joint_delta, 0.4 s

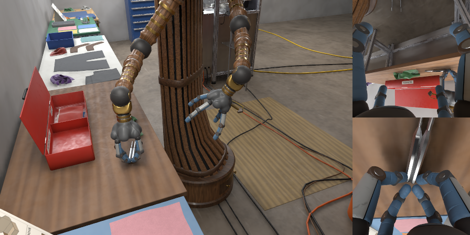R joints -26 -38 87 85 42 -73 -62, 46 -826 874, 14 -15 -98, 99 -4 15, 20, tips 0 -24 176, 21 7 175, 0 15 172, -13 0 172. L joints -54 48 -37 35 63 -77 -139, 244 -494 943, -53 -20 -82, 79 -46 -40, 195, tips 0 109 179, 110 0 179, 0 -110 179, -110 0 179. Torso joints 601. Base. Camera 654 -1505 1599, -42 75 -51, 88 47 -3

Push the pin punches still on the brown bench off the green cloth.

R443491522471512513502484t500506497i491493495m500500499r500500499 Lt500500500i500500500m500500500r500500500 B500500500
